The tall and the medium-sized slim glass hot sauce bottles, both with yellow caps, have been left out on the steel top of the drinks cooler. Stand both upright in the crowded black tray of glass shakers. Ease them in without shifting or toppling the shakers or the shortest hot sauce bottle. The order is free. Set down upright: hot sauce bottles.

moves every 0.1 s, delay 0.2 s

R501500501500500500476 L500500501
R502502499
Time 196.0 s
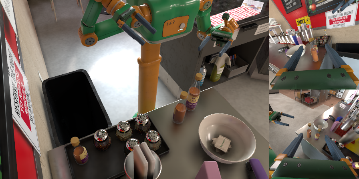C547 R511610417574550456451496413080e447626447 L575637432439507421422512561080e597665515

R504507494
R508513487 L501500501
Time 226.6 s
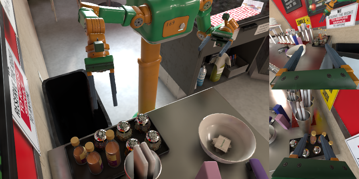C547 R476622346513568428401501484046e455595437 L575637432439507421422512562080e598665515

hold
R500499501
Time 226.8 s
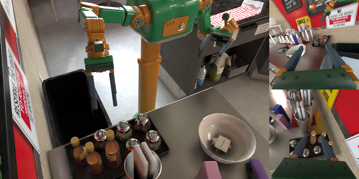C547 R476622346513568428401501484046e455595437 L575637432439507421422512562080e598665515

hold
hold
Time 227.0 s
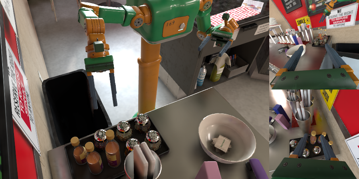C547 R476622346513568428401501484046e455595437 L575637432439507421422512561080e598665516

hold
hold
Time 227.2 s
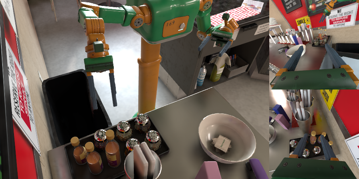C547 R476622345513568428401501484046e455595437 L575637432439507421422512561080e598665516

hold
hold
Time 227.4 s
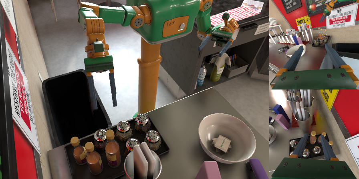C547 R476622345513568428401501484046e455595437 L575637432439507421422512561080e598665516

hold
hold
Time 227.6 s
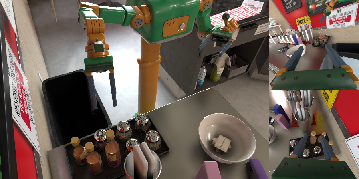C547 R476622345513568428401501484046e455595437 L575637432439507421422512561080e598665516

hold
hold
